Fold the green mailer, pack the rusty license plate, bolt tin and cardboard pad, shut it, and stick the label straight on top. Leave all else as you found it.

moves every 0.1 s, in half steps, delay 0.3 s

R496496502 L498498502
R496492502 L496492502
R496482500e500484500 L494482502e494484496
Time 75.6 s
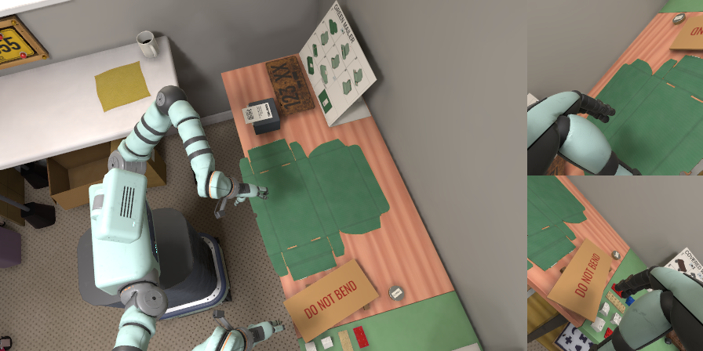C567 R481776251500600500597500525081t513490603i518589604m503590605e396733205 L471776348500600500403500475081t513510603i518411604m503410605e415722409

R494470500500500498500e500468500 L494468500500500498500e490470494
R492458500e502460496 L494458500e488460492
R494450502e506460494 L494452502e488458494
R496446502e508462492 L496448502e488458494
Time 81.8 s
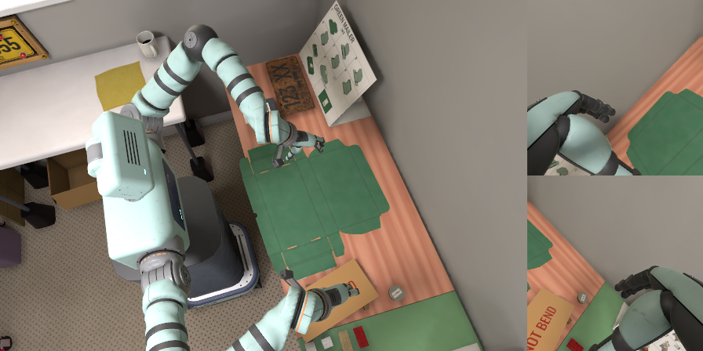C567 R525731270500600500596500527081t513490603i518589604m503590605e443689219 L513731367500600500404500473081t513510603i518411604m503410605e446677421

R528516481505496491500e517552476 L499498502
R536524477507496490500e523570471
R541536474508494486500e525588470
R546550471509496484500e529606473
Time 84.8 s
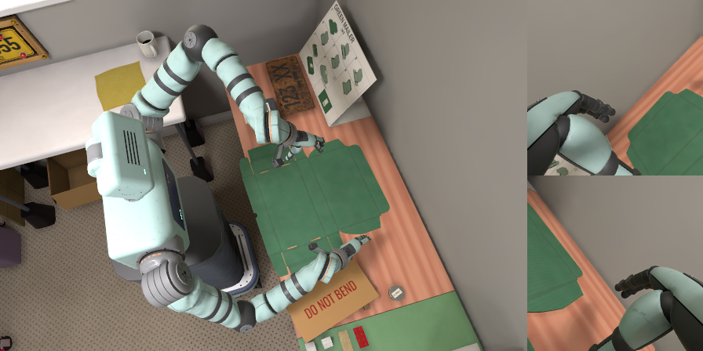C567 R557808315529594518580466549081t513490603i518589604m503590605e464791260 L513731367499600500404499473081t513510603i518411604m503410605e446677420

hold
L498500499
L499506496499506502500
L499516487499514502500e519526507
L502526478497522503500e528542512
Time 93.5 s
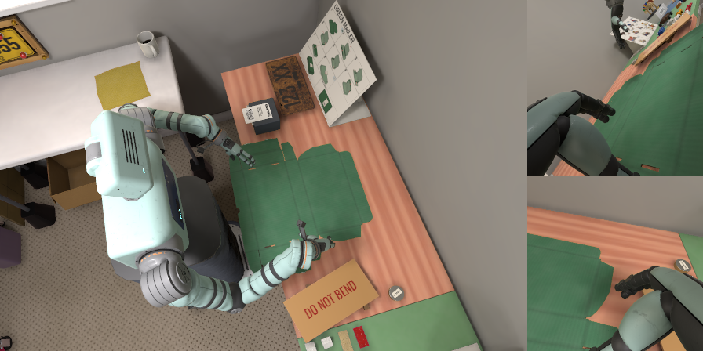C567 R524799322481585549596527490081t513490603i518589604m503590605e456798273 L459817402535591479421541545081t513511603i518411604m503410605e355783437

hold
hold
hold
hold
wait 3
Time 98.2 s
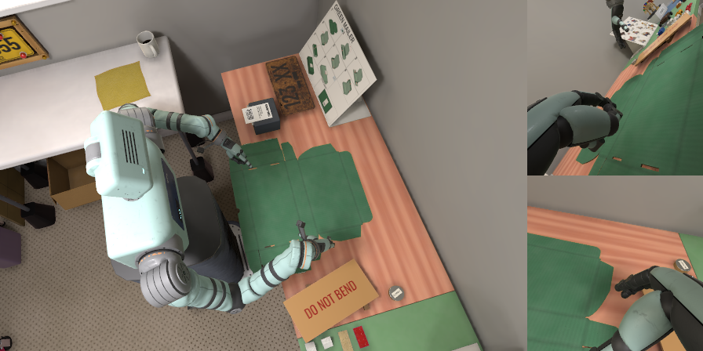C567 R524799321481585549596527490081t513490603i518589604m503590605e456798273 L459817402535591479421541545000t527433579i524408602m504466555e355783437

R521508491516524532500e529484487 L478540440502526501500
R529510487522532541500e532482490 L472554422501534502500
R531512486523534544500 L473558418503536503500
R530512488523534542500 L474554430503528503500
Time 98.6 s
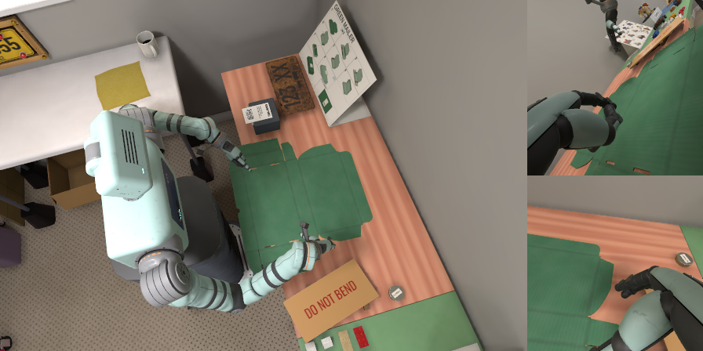C567 R526800321475579556591539484081t513490603i518589604m503590605e459796272 L456822396533592477425540553000t528435579i524408602m504466554e356784436

R528512489523534542500 L477552450501520502500
R524512488523534542500 L482544470e508514486
R524512488522532541500 L487534486e500510485
R526512489522532541500 L493524494e501506490
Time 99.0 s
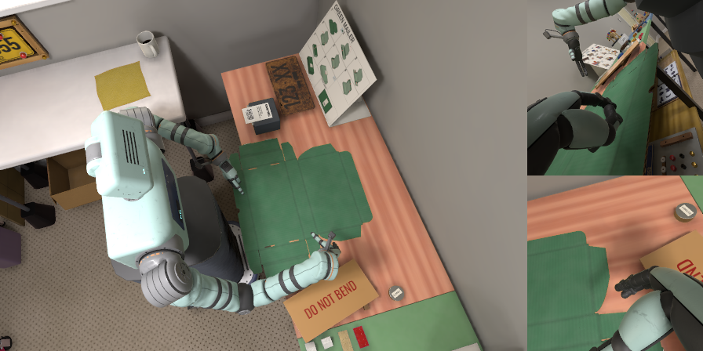C567 R532802319469560574570567475081t513490603i518589604m503590605e464794273 L452833382526593473436538567000t528435579i524408602m504466554e359787435

R528514489521534543500 L499516498e504504495
R526520491521534543500 L498514499e505504497
R521524491522534541500 L498514499e503504497
R516528496518528532500 L498508499e503504497
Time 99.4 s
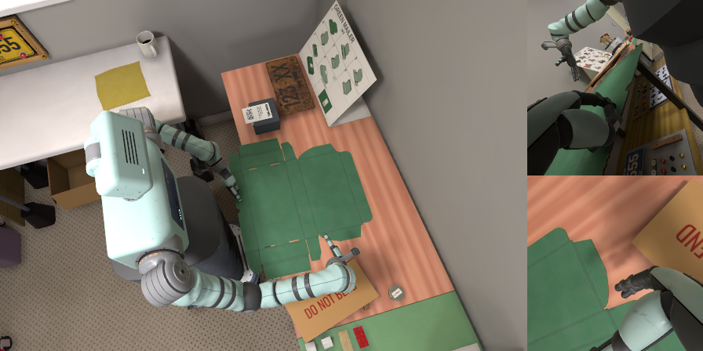C567 R538805318474536590537589475081t513490603i518589604m503590605e469790273 L450841379525593472438538569000t528435579i524407601m504466554e360789433

R508534500512518522500 Le502502499
R502540507505510512500 L498500499i500502501
R496546513
R492538529
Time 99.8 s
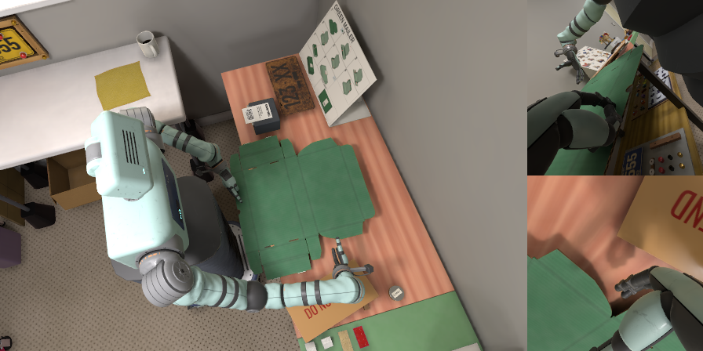C567 R543812317488515598503599486081t513490603i518589604m503590605e473787274 L450843379525593472438538568000t528435579i524407601m504466554e361790432

R489520547501500498500 Li500502501
R486508556e492506514 L498498499500502500500
R486502558e493504509
R486500558e496504505 Li500502501
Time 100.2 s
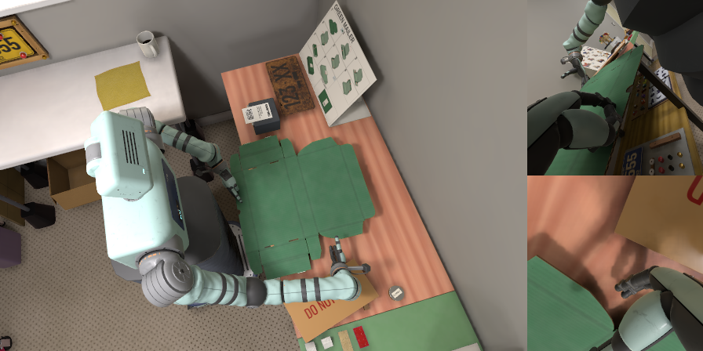C567 R543820322490514598501599486081t513490603i518589604m503590605e472788277 L450843379525593472438538568000t528435579i524407602m504466554e361790432

R484500558e500502500 Li500503501
R489498540e501500498
hold
hold
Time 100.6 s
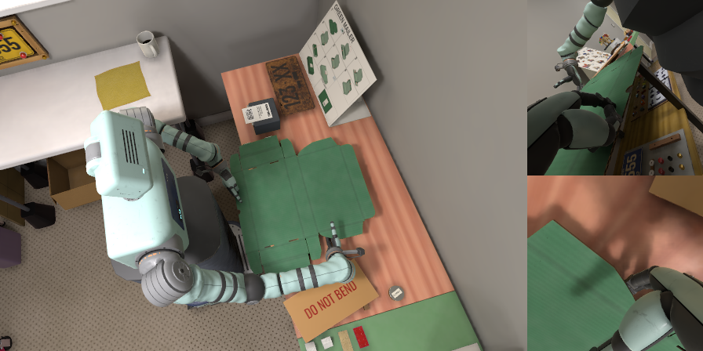C567 R540821335490514598501599486081t513490603i518589604m503590605e471789280 L450843379525592471438538569000t528435579i524407602m504466554e361789433

hold
hold
Li500501500
R499498498 L498500499
hold
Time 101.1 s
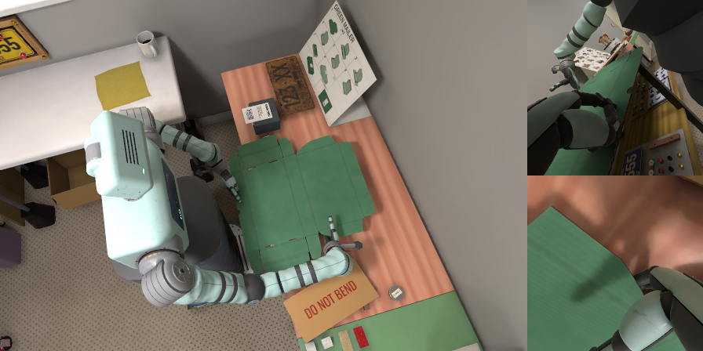C567 R539821339490514598501599486081t513490603i518589604m503590605e471789279 L450843379525593472438538569000t528435579i524409602m504466554e361789433

Li500501501
hold
Li499501501
hold
Li499500500
L501492498i500501500
L500482500
L502472501500498500500
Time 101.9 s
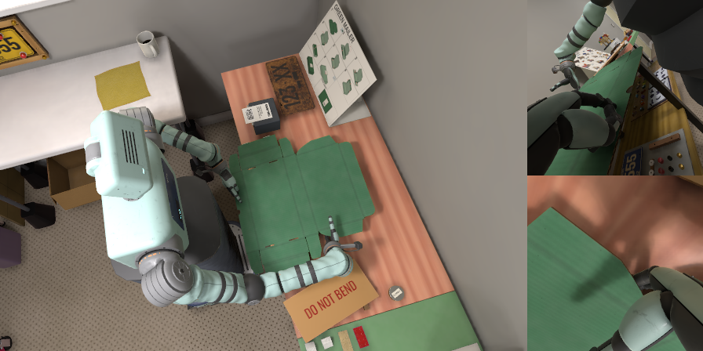C567 R539821339490514598501599486081t513490603i518589604m503590605e471789279 L449843379525592471438538569000t528435579i524408602m504466554e361789433

L505466497498496499500i500499500
L524468490497484495500e489518466
L551470481496466493500e487542415
L570478474496454493500e494556367
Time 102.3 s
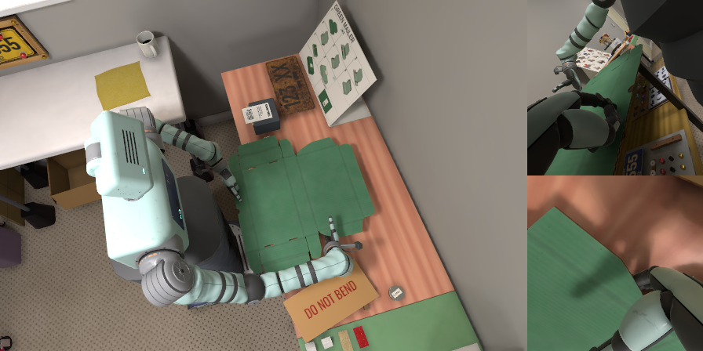C567 R539822339490514598501599486081t513490603i518589604m503590605e471789279 L450840379525593472438538568000t528435579i524409602m504466554e361789433

L577490470498446493500
L578500468498442493500e515540321
L571502470498442493500e527520337
L554508478499458496500e527506381
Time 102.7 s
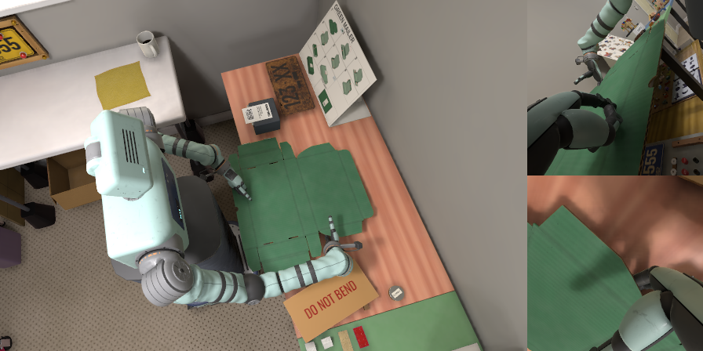C567 R539821339490514598501599486081t513490603i518589604m503590605e471789279 L460834376535590475426543552000t528435579i524407602m504466554e359796417

L533518486501478498500e526500439
L517528492501492498500i500499499e517500478
L505532497501496498500e511502497
R487482501501498490500 L500524500500496500500e505502504
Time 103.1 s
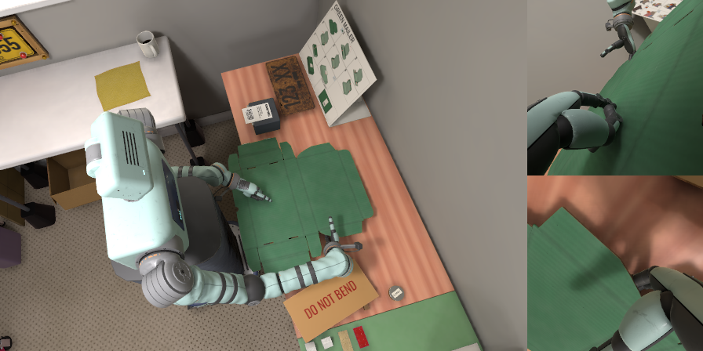C567 R539822338490514599501599486081t513490603i518589604m503590605e471789279 L477836370545589490413546518000t528435579i524407602m504466554e365802382

R472462496501496473500 L500516500i500503501e503502503
R462454495504494464500i499498501 Li500504501e504502499
R456456494505494462500
R454462493505494462500e436534469 Lt500504505
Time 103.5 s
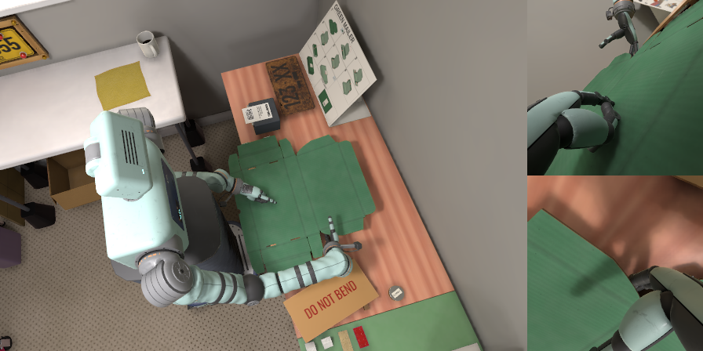C567 R538820338489514598505599486081t513490603i518591604m503590605e469790279 L478841370547588491413548515000t527431575i524403600m504466554e366802382

R450470494505494460500i499495502e436528461 Lt500505506i499508504
R443480494506494462500i498494502 Li499510505
R440488491506494464500i498493503e419524477 L504516501t500506507i499511506
R438500493505494462500i497492503e417518468 Lt500507508i499511505
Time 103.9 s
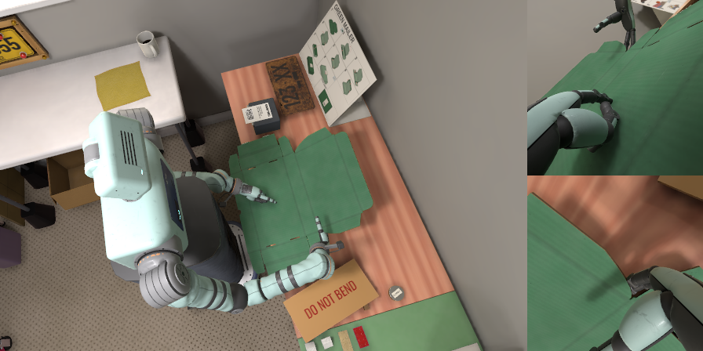C567 R528811336490515598537592490081t513490603i519593603m504590605e453800270 L478840369549587490414550514000t527431575i525399597m504466554e366802383

R438510497505494462500e414516474 Li498510505
R441516496506494462500i498493502m497496500e413510477 Lt500507508i498511504
R441522496506492462500m496496501e418504473 Li498512504
R445526495505492460500i500495501m496495501e420500482 Lt500508509
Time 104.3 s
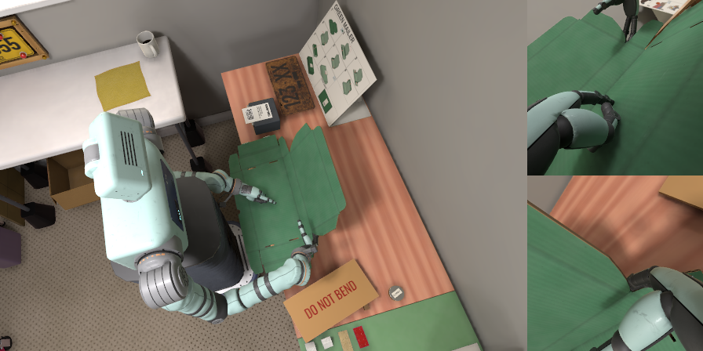C567 R517809333490515598561579494081t513490603i518591603m506592605e439803266 L478840369549587490414550515000t527432576i525403600m504466554e366802384

R450528494505494460500i501498501m496493502 Li498510503
R456528494504494464500i501500500m497491502e437494488 Lt500509509
R460530493502494469500i501502500m497490502e456490473 Lt500509509
R467532493503496474500i501503499m497489502e466490474 Li499505502
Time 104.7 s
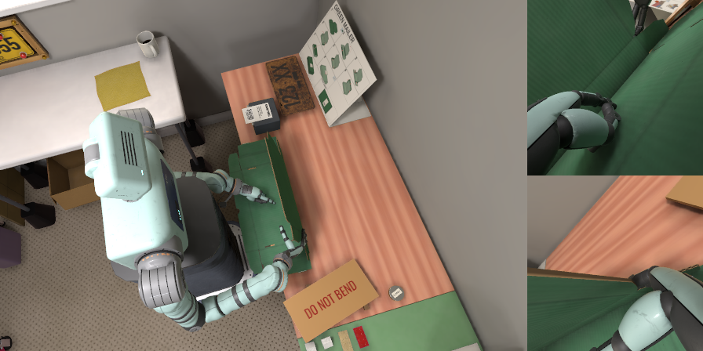C567 R505813331490514598583556500081t513490603i516585605m504595604e421804261 L478841369547588491414548515000t527433577i524409603m504466554e366802383

R471534494503496476500i501505498m497489502 Lt500509509
R478526496502498484500m497488502 Li499504501
R488516499m496487502 Lt500509509i499503501
Rm495485502 Lt499509509i499502500
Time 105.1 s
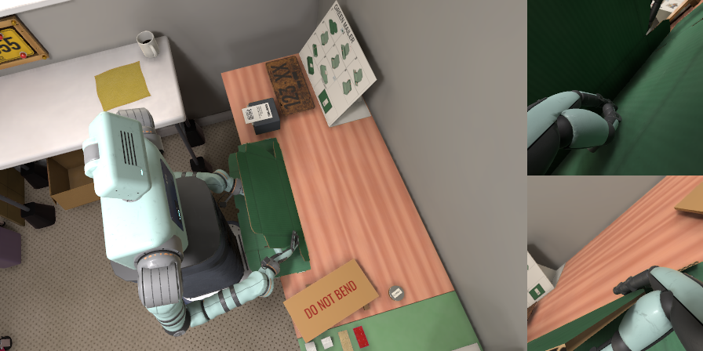C567 R495820329490514599595530505081t513490603i518585605m504594604e409802257 L478840369547588491414548515000t528433578i524411603m504466554e366802382

Ri500504499m495484502 Lt499510509i499503501
R498508501496498505500m495483502
Rm494482502 Li499502500
R499506502m494482502 Li499502500
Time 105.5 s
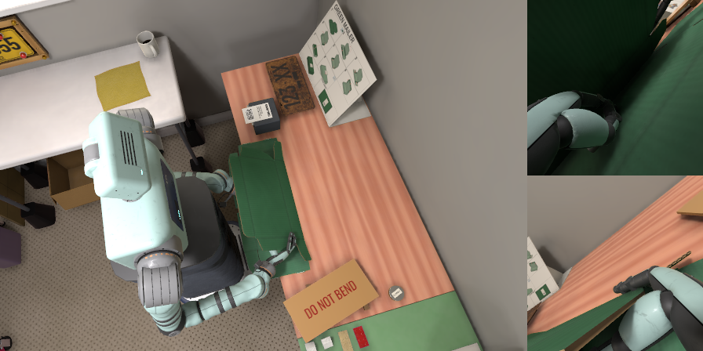C567 R493822329491513599597524506081t513490603i518585605m506595604e407802258 L478840369547588491414548515000t528434579i524411603m504466554e366802382

R509494505497500518500m494481502 Lt499510510i499501500
R523476507497502532500m494480502 Li499500500
R532466511495504538500m495481502 Li499498500
R538464513495504540500 Li499499500
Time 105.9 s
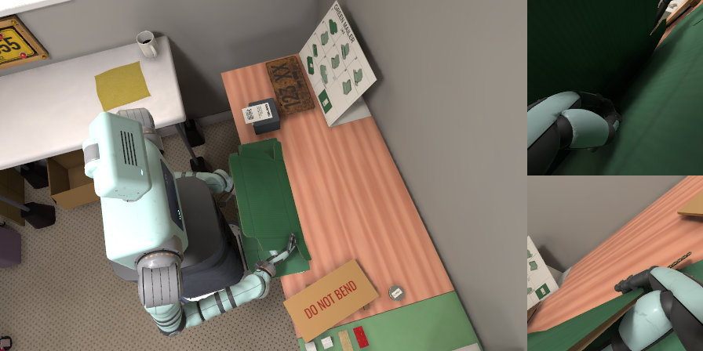C567 R493821329490514599597523506081t513490603i518588605m505594604e408802257 L478840369547588491413548515000t528434578i524412603m504466554e366802382

R542468512495504540500 Li500498499
R545472511494506538500m498493500 Li501498499
R549476512494506538500t500499499m498496500 Lt499511510
R553480513494504538500m499500500 L503514503
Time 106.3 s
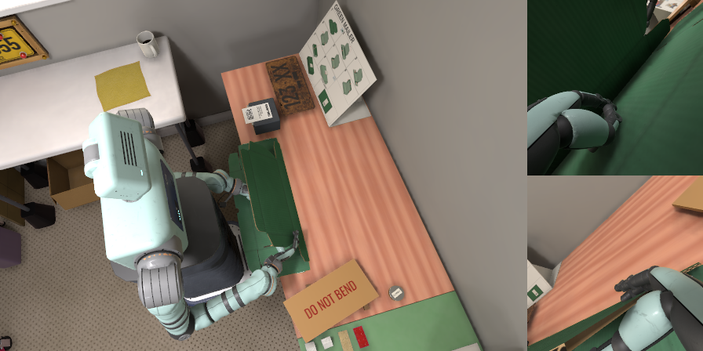C567 R500814330489513599589546503081t513490603i518588604m501582606e417803255 L478840369547588491413548515000t528434579i523410603m504466554e366802382

R553482513496504536500t499500500m500502500 L503502503
R554482509497506534500t500500501m501504500e576484509 L505488504502502501500
R554486501495506532500m501505500 L508480502505518505500e516510561
R550492491494504529500m504507499 L510478501509538511500t499508506e542516630
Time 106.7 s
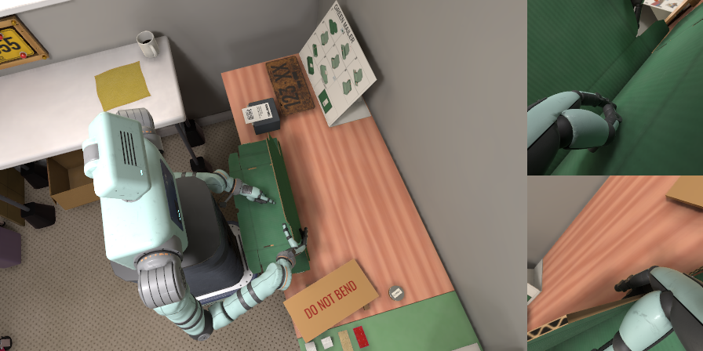C567 R509809333489514598573569498081t513489603i518588604m499579606e433802255 L478840369547588491413548515000t527434579i524408602m504466554e366802382

R541492466496502520500m504507499 L510478501511550513500t500497497e567508652
R531488434498502508500 L513480499511554513500t501493494e584494644
R523486411 L514480496513554514500t501492493e597480629
R520486402501500498500 L512480493512554516500t501493494e603468612
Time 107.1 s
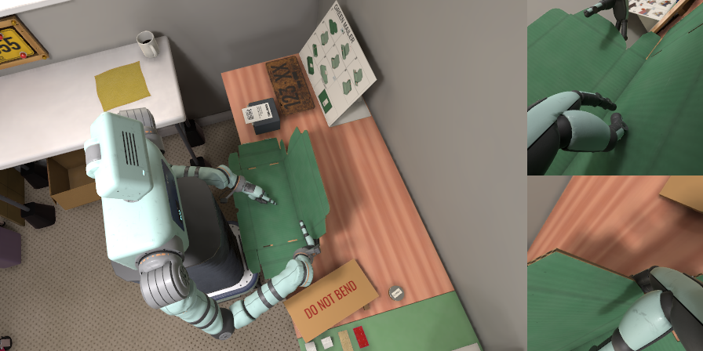C567 R521807332489514598553584494081t513489603i518588604m500584606e449797255 L480837369541590489414543529000t527444588i524408602m504466554e371804395

R513490431 L512480495512554516500e607458593
R503494476501500498500 L511482497512554516500e608452574
R499496498 L511482497510554517500t500499499e607450555
L511480497510554515500e603452533
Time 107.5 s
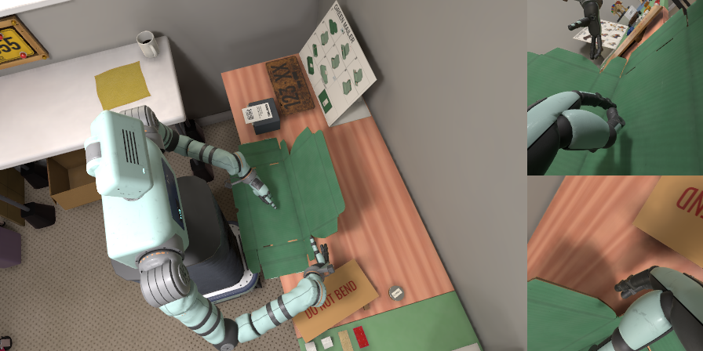C567 R527805315489514598551586493081t513490603i518588604m503589605e452792246 L483834368525595484429530564000t528437582i524408602m504466554e390801422

L507484498507536510500
L501490498503514505500
hold
hold
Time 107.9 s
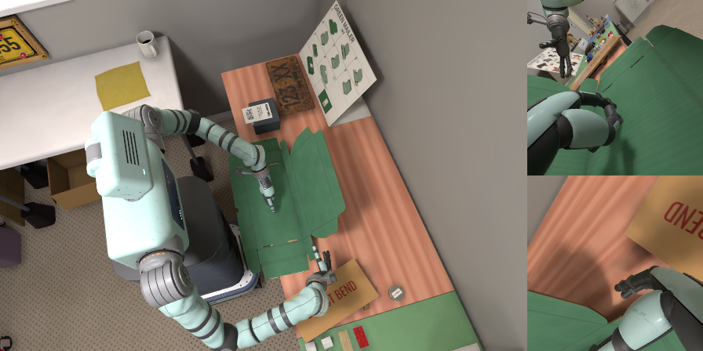C567 R528804312490514598551586493081t513490603i518588604m503589605e451791244 L485830367507599487460515591000t528435580i524408602m504466554e415789434

L498498501
hold
R499498504
R499500504
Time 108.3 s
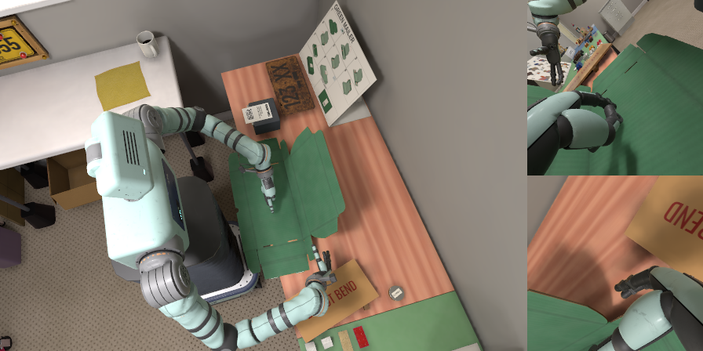C567 R528804311490514598551586493081t513490603i518588604m503589605e451791244 L485830367505599487463514592000t528435580i524408602m504466554e416789435

hold
hold
R498496501
Rt509506502i500505498m500502500
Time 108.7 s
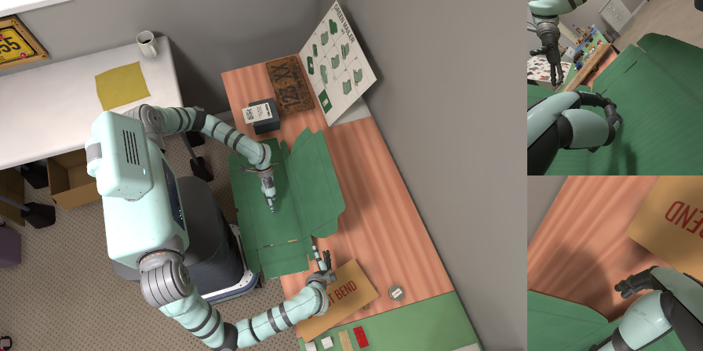C567 R528804312490514598551586493081t513490603i518588604m503589605e451791244 L486830367505599487463514592000t528435580i524408602m504466554e416789435

Rt534526500i501512494m500509498
Rt549551487i503524485m500522494
Rt540571470i504527479m500531486
Rt505575460m500526486
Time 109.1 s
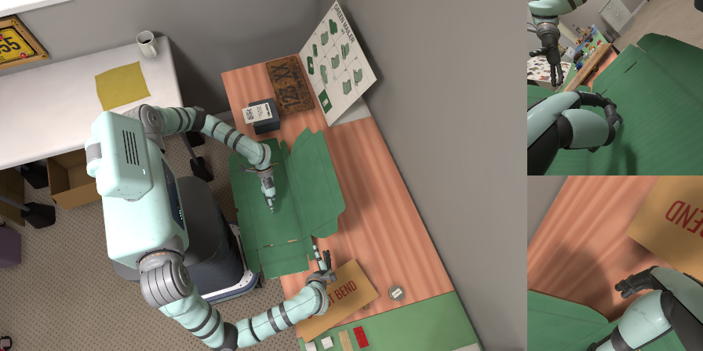C567 R528804312490514598551586493081t518492604i518591604m503590605e451792244 L485830367505599487463514592000t528435580i524408602m504466554e416789435

Ri503514487
Rt482527484i501503497m500507494
Rt488508498i501501499m500498501
Rt494498506i501492508m500466516
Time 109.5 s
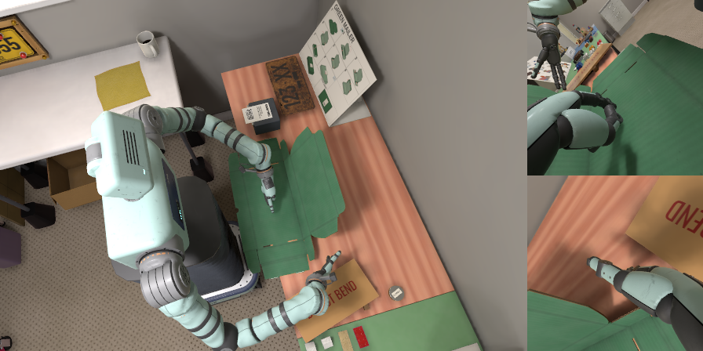C567 R528804312490514598551586493037t564570572i521616587m503622592e451792244 L485830367505599487463514592000t528435580i524408602m504466554e416789435

Rt491490512i502481514m501422504
Rt485485513i502476516m501416471
Rt483485509m501444449
Rt487490504
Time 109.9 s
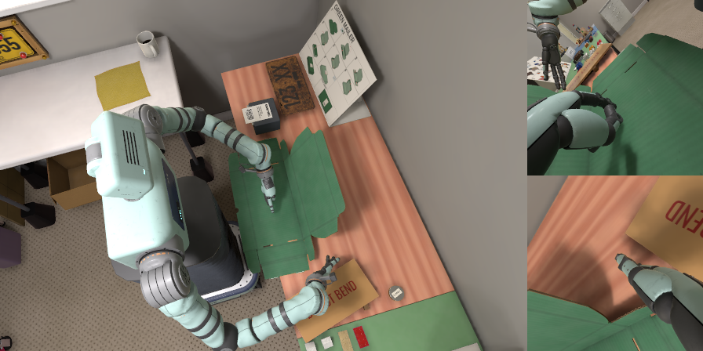C567 R528804312490514598551586493015t548583568i523615588m503606601e451792244 L485830367505599487463514592000t528435580i524408602m504466554e416789435

Rt493497500i500496502
Rt496498500
Rt499497501m500500498 L498498499
R486500498497490481500t500497501 L503500482
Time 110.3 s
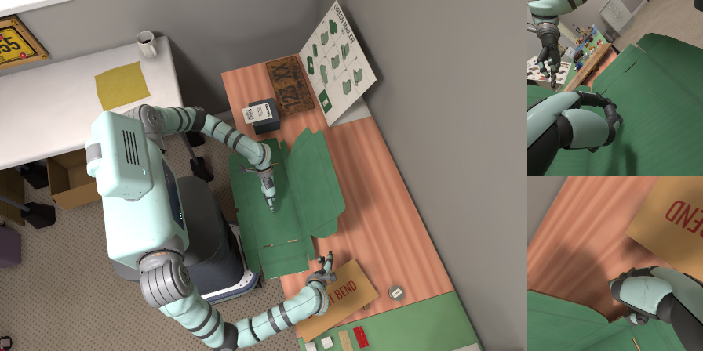C567 R528804312490514598551586493000t530568579i525594601m505534557e451792244 L485830367505599487463514592000t528435580i524408602m504466554e416789435

R470504496495478457500 L507502460500502500500
R462504495494472446500t500499500 L507504452
R460504495492472446500e451522511 L508506458
R460504495492472446500e451522513 L503516474
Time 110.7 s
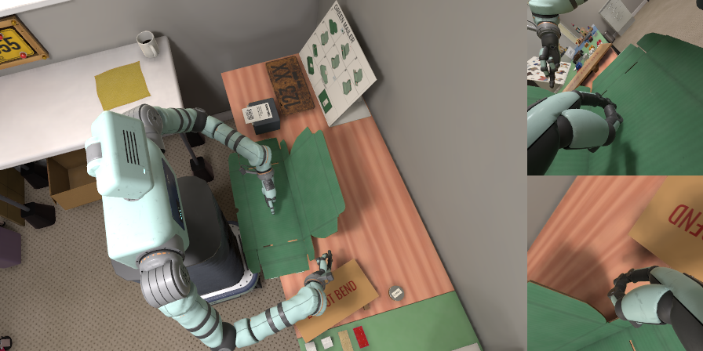C567 R526805312486517598560580495000t528566579i524592602m505534554e450792244 L486830364505599487463514592000t528435580i524408602m504466554e417789434

R459502497493472444500e453518512 L501526490
R459504497493472444500e455516512 L499526498
R459504497493470444500e457512513 L498520501
R459504497492470446500e459510511 L498518501
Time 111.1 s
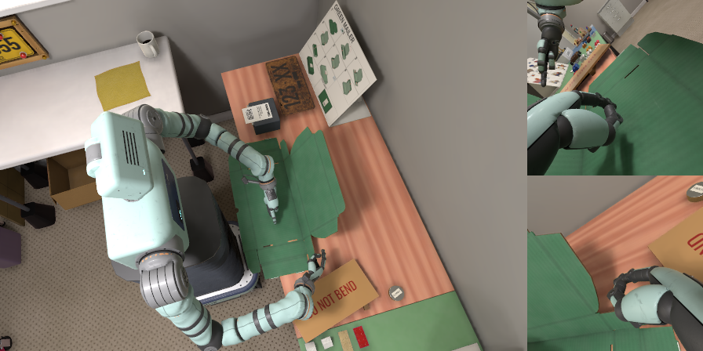C567 R518807310475531592587548508000t528565579i524592602m505534554e439797246 L488834357505599487463514592000t528435580i524408602m504466554e421791427

R459504497492472446500e461510512 L498518501
R460504495492470446500e461510512 L498518499
R460504493495470445500 Li500503502
R460506493495470445500 Li500507503
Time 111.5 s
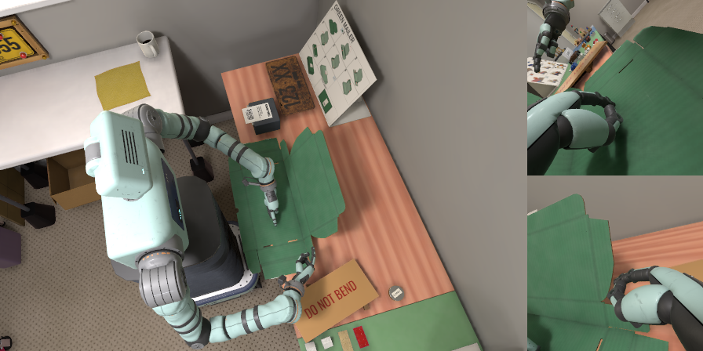C567 R509809309473547584596510526000t528565579i524592602m505534554e429800249 L488838357505599486463515592000t528435580i524405600m504466554e420793425

R460506493492472446500 Li500508504
R456508494492472446500 Li500510504
R450510494492470446500 L498510499
R447512495492470446500e458502515
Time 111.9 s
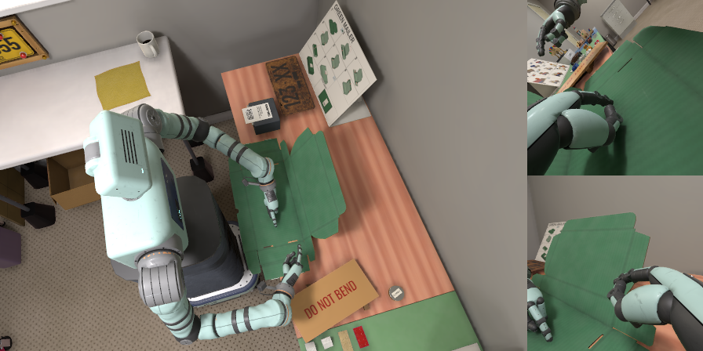C567 R500811308479562575584472547000t528565579i524592602m505534554e421801251 L488838357506599484463517592000t528435580i525402599m504466554e419793425

R444514499493470444500 Li500509504
R445518503493470444500 Li500510504
R447520504492470446500 Li500511504
R448524506496478455500e460488493
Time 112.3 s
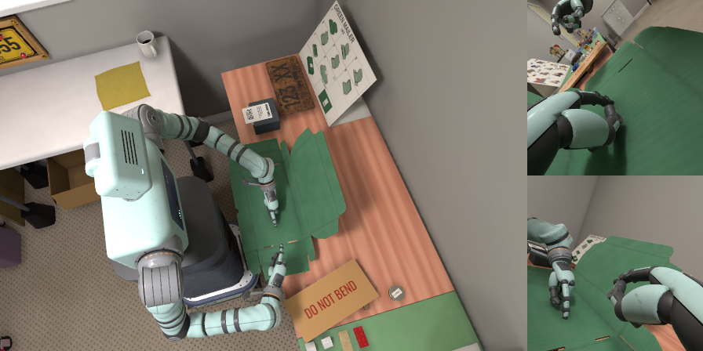C567 R487815306494574567549443566000t528565579i524592602m505534554e409802255 L488838356506599484463517591000t528435580i525402600m504466554e419793425

R451526511500486465500e457484482 Li500512505
R451530513506494479500e453482489 Li499515505
R448536516511504491500e447482497 Li499513505
R439544524514508496500e441478502 Li499514505
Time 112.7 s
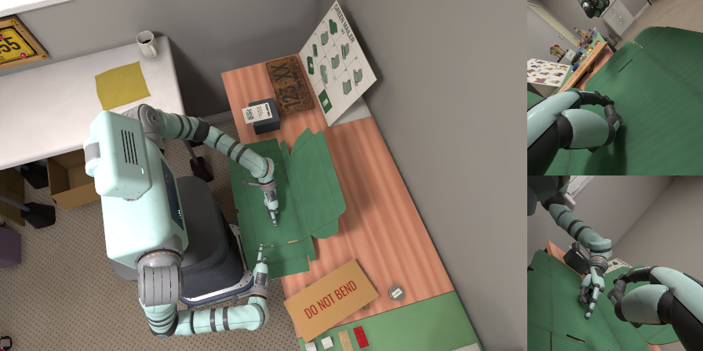C567 R477819308508576565518435573000t528565579i524592602m505534554e402800256 L488838356506599484463517591000t528435580i525403600m504466554e419793425

R429554532516510496500e443476505 Li499515505
R424560535515510498500e451476505 Li499516505
R427564531513508497500e465484505 Li499517505
R452574524509506498500e496500505
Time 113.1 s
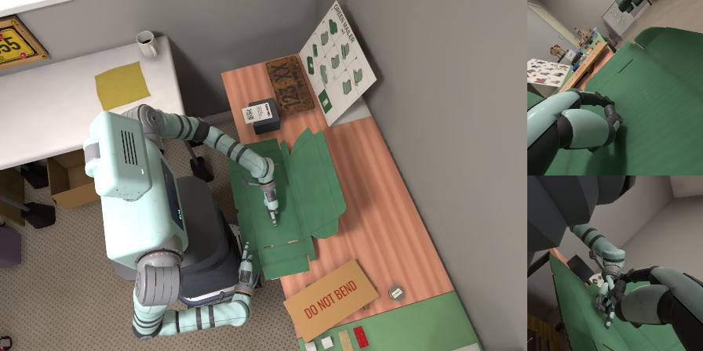C567 R462830314518567572515426565000t528565579i524592602m505534554e387795255 L488838356506599484463517591000t528435580i524404600m504466554e419793425

R481584515504504499500e525518513 Li499518505
R514568510e543526518 Li500518505
R539540509 Li500519505
R542506508
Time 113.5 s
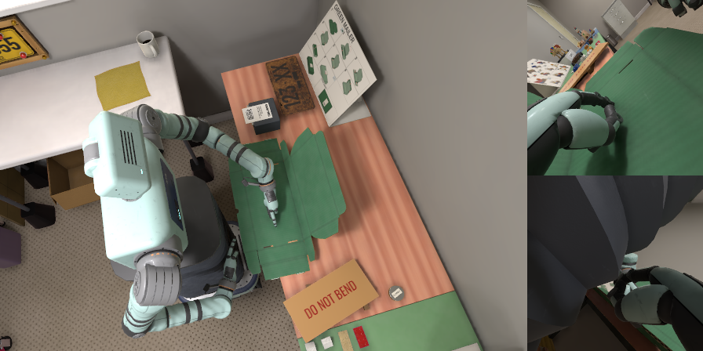C567 R452844319523561576517421559000t528565579i524592602m505534554e383793256 L488838356506599484463517591000t528435580i524404601m504466554e419793425

R533476507 Li499520505
R522462504496498501500
R516456501493498502500
R518454501488498505500i498502499 Li500520505
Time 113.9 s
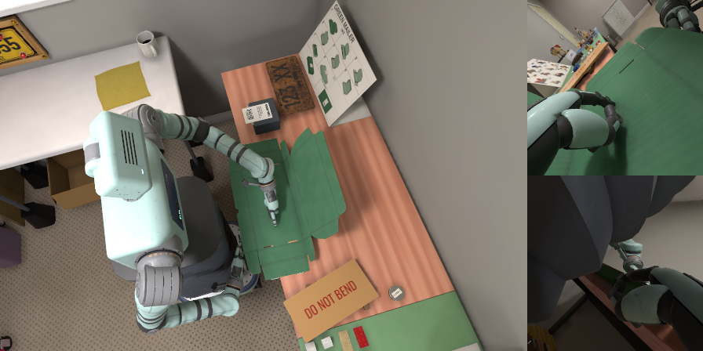C567 R458851321523561576517421559000t528565579i525592602m505534554e392798259 L488838356506598484463517591000t528435580i525405601m504466554e419793425

R522452502481498507500 Li500521505
R528454504477498508500m500501501 Li501521506
R532458503475498507500i499501499 Li501522506
R536462504473498509500i501500500
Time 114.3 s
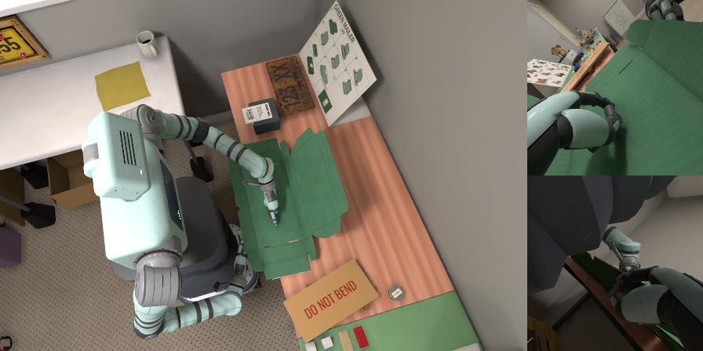C567 R462842321520569570518427566000t528565579i524592602m505533553e391796253 L488838356506598483463518591000t528435580i523406601m504466554e419793425

R542468508470498510500i501500500m500501502 Li502521505
R543478508466498509500
R545486509464498509500 Li502521504
R543496508466498509500i499500500m500502503
